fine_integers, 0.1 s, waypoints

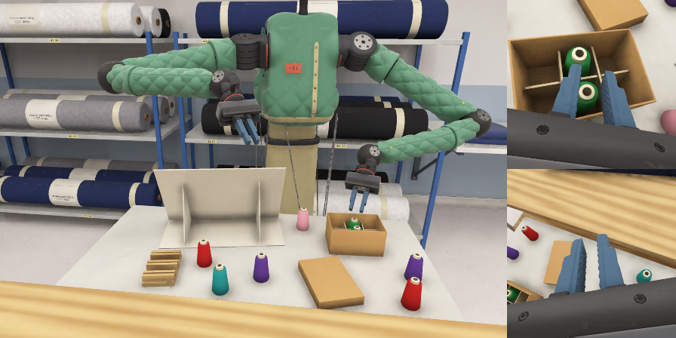R 774 -224 410, 74 35 -58, 43 -90 0, 14. L 613 125 130, 69 -36 -63, -46 -89 0, 23. Base. Camera 1626 -236 653, -93 2 -36, 2 100 0
77425,-22447,40996,-25544,-5747,-13238,1377,61307,12507,12960,25866,-6347,12355,2286,0,0,0

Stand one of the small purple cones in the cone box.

77386,-22436,41006,-25512,-5857,-13285,1377,68837,17036,14885,26280,-5292,12763,4870,-1,-2,2
